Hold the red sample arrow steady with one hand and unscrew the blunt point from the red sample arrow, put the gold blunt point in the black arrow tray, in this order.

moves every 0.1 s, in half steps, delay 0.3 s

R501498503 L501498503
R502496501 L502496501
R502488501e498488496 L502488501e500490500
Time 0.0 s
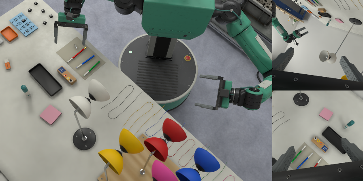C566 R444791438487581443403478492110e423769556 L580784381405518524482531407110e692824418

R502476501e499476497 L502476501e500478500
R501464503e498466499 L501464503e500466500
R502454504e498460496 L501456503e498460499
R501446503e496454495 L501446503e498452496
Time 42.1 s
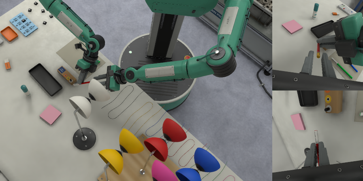C566 R454833408467575443551565556006e406764500 L469822406417555508510501600020e594744394

L503498502418554507500
L502498504455530504500
hold
hold
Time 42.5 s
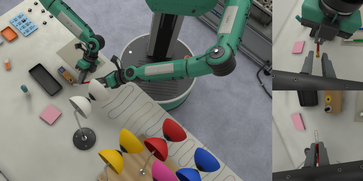C566 R454833408467575443551565556006e407764500 L469822406417555508548565559020e594743394

hold
L502498501502500501480
hold
hold
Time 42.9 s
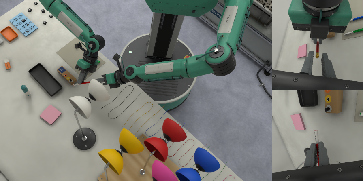C566 R454833408467575443551565556006e406764500 L469822406417555508552572547020e593742395

hold
L503498502518486497500
L503498502556462493500
L503498502588442492500
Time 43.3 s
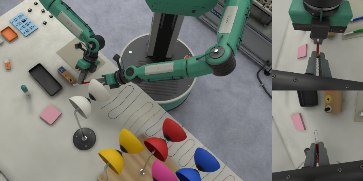C566 R454833408467575443551565556006e407764500 L469822406416554509551572547007e594743395

L502498501601434490500
L502498501604432490500
L502496501602432491500
L502496501602432491500e517530496
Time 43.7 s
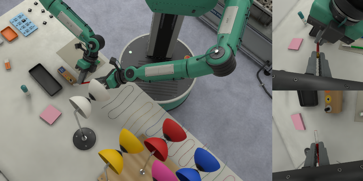C566 R454833408467575443551565556006e406764500 L469822406417555508534540585007e594743394

L503496499602432491500e517538496
L503496499602432491500
L503496499600432492500
L502496501600432492500e536598506
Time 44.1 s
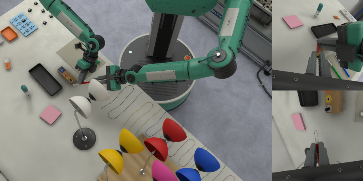C566 R453833408467575443551565556006e407764500 L469822406417555509488467593007e596747394

L503498499602432491500
L502496501602432491500
L502498501602432491500
L502496501600432492500
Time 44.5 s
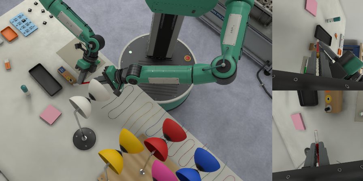C566 R454833408467575443551565556006e406764500 L469822406417555508450420532007e603762394

L502496501600432492500
L502496501602432491500e504568531
L502496501602432491500
L502496501601432493500
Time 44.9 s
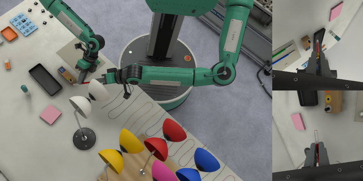C566 R454833408467575443551565556006e406764500 L470822406417555508449432447007e607780398

L502496501602430491500
L502496501602432491500
L502494501602432491500
L502496501602430491500
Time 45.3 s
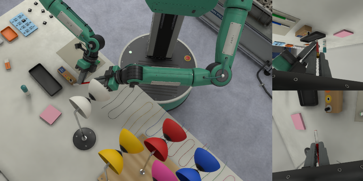C566 R454833408467575443551565556006e406764500 L470822406417555509486494401007e608794405

L502496501602430491500
L502496501602432491500
L502494501602432491500
L502494501602432491500
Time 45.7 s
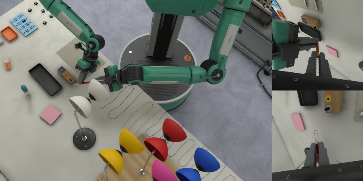C566 R454833408467575443551565556006e406764500 L470822406417555509533561428007e606806415

L502494501602432491500
L502494501602432491500
L502496501602432491500e479518537
L502496501602432491500e494504510
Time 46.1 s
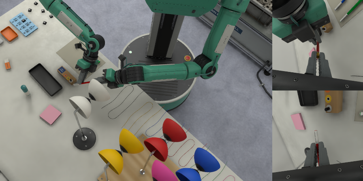C566 R454833408467575443552565556006e406764500 L470822406417555509556583509007e601816427

L504494500602432491500e502498497
L504494500604432492500e503498495
L503494499601432493500e501498498
L503494499582444493500e497502505
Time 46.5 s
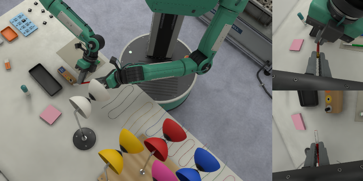C566 R453833408467575443552565556006e406764500 L470823406417556509537543583007e597820435

L503494499544470497500
hold
L503494499501498503500
L503496499499498502500
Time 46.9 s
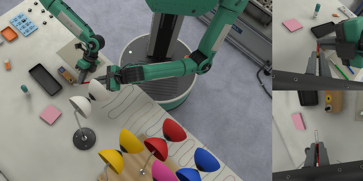C566 R454833408467575443552565556006e406764500 L470822406417556509497480598007e597820435

hold
hold
L502498501500500500500
hold
hold
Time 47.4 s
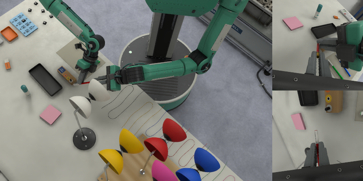C566 R454833408467575443552565556006e406764500 L470822405417555509496478597007e597821436

hold
L502498501500500500500
hold
hold
hold
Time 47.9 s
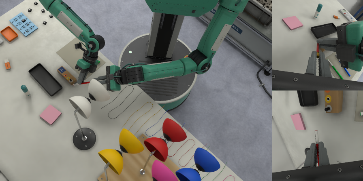C566 R454833408467575443552565556006e406764500 L470823406417555509496477597007e597821436

L503496502499500502513
hold
hold
hold
L502498501492504502500
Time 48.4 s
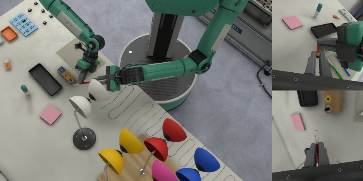C566 R454833408467575443552565556006e406764500 L470822406417555510496477597019e597821435

L502496501455526504500
L502496501416550509500
L504496500399564510500
L504498500399566510500
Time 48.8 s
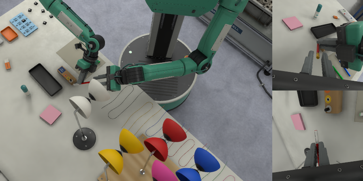C566 R454833408467575443551565556006e407764500 L470822406417555509497479598020e597821435

L503498502398568509500
L502498504398568509500e521448440
L503498502396568510500
L503498502396568510500
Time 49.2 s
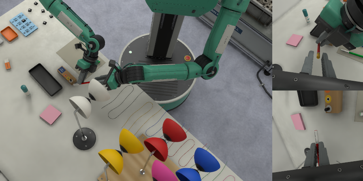C566 R454833408467575443551565556006e406764500 L470822405417555508535542583020e603814424

L503500502396568510500
L501498503396568510500e507438452
L502498501398566509500
L503498502398566509500
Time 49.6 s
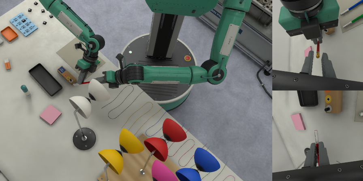C566 R454833408467575443551565556006e406764500 L470822405417555508555583510020e607804413

L502498504398568509500
L503498502396568510500e495426464
L502496501396568510500
L503498502398568509500
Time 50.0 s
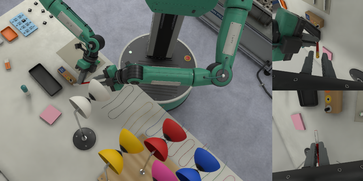C566 R454833408467575443551565556006e406764500 L470822406417555508534562429020e609791404

L502498504396568508500e478418474
L503498502398568509500
L503498502396568510500e468406482
L503498502396568510500
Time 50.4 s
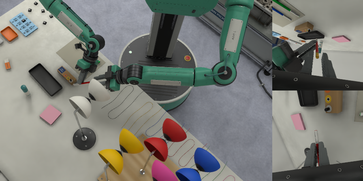C566 R454833408467575443551565556006e407764500 L470822405417555508488496401020e607776397

L502498504398568509500
L502498504398568509500
L502498504396568508500
L504498505396568508500
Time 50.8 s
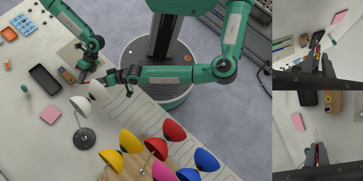C566 R454833408467575443551565556006e406764500 L470822405416554508451432446020e602758393

L502498504398566509500
L502500504399566510500
Re500500500 L502498504399568510500e491490504
L502498501398566509500
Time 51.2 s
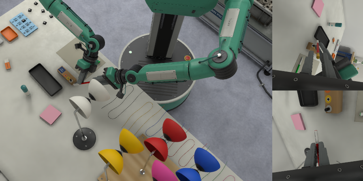C566 R454833408467575443551565556006e406764500 L470822406417555508450420532020e597747394

Re499500502 L502498501398566509500e494498501
L502498504398566509500
Re501502498 L502496501398568509500e494494501
L502498501395568509500
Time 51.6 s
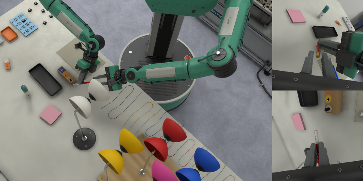C566 R454833408467575443551565556006e406764500 L470822406417555508487466593020e595745394

L502498501395570509500
L502498504402564509500
L503498502437540505500
L503500502
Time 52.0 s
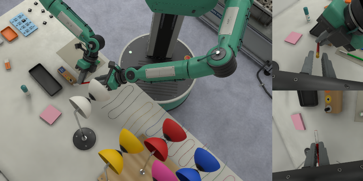C566 R454833408467575443551565556006e407764500 L470822406417555507532538587020e595745394

hold
hold
L502498501500500500480
hold
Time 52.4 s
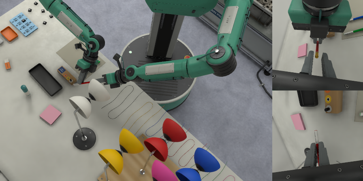C566 R454833408467575443551565556006e406764500 L470822406417555507551572547020e594743394

hold
hold
L503496502523486498500
L503496502563460495500
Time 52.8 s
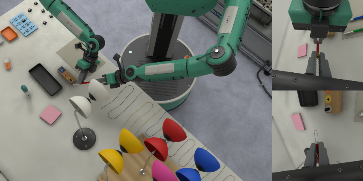C566 R454833408467575443551565556006e406764500 L470822406417555507551572547006e594743394

L501496503591440494500
L502498501601432493500
L502496501602432491500
L502496501602432491500
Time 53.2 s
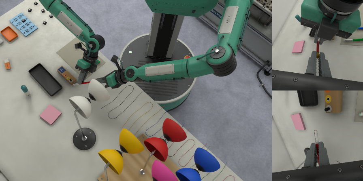C566 R454833408467575443551565556006e406764500 L470822406417555508542553574006e594743394

L502496501600432492500e511530498
L502496501600432492500
L503496499601432493500
L503496499601432493500
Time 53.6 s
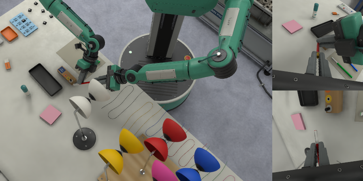C566 R454833408467575443551565556006e406764500 L470822406417555508498483598006e596746394

L502498501601432493500
L502496501601432493500
L502496501601432493500
L502496501601432493500e516584527
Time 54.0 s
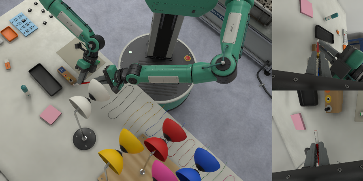C566 R454833408467575443552565556006e406764500 L470822406417556508455426550006e602758393

L502496501601432493500
L502496501602432491500
L502496501602432491500
L502496501601430493500
